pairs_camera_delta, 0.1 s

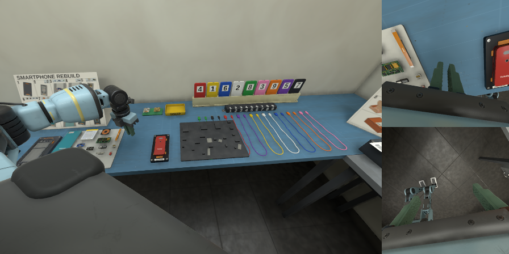R 459 205 131, 0 73 68, 88 32 -35, 110. L -300 28 692, 0 73 68, 92 27 -28, 12. Base. Head 29 43. Camera 1380, 0 -73 -68

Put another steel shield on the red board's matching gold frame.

R: position x=-1 y=+0 z=-1 rotation rx=+0.0 ry=+0.0 rz=+0.0 | L: position x=-1 y=+0 z=+0 | base forward=+2 left=-19 turn_left=-1.0
